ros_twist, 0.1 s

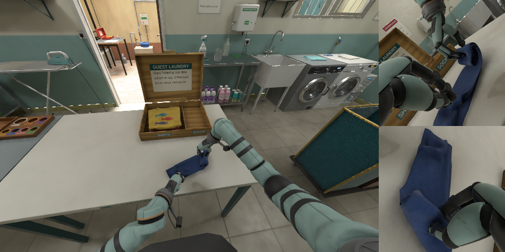R 496 -162 847, -1 -21 -98, 13 97 -21, 3, tips 15 35 102, 17 50 105, 5 50 105. L 374 -20 855, 43 -25 -87, -75 43 -50, 0, tips 11 -42 103, 20 -40 103, 2 -43 106. Base. Head -9 37. Camera 125 -13 1410, 73 -12 -68, -15 -99 1

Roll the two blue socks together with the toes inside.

right_twist: {linear: {x: 0.009, y: 0.047, z: 0.009}, angular: {x: -0.49, y: 0.03, z: 0.35}}
right_gripper: {position: 0.000}
right_thumb: {thumb_x: 0.010, thumb_y: 0.006, thumb_z: -0.011}
right_index: {index_x: 0.000, index_y: 0.000, index_z: 0.000}
right_middle: {middle_x: 0.000, middle_y: 0.000, middle_z: 0.000}
left_twist: {linear: {x: 0.004, y: -0.001, z: -0.002}, angular: {x: 0.00, y: 0.00, z: 0.00}}
left_gripper: {position: 0.000}
left_thumb: {thumb_x: 0.000, thumb_y: 0.000, thumb_z: 0.000}
left_index: {index_x: 0.000, index_y: 0.000, index_z: 0.000}
left_middle: {middle_x: 0.000, middle_y: 0.000, middle_z: 0.000}
cmd_vel: {linear: {x: 0.000, y: 0.000}, angular: {z: 0.00}}
head: {pan: 0.00, tilt: 0.00}
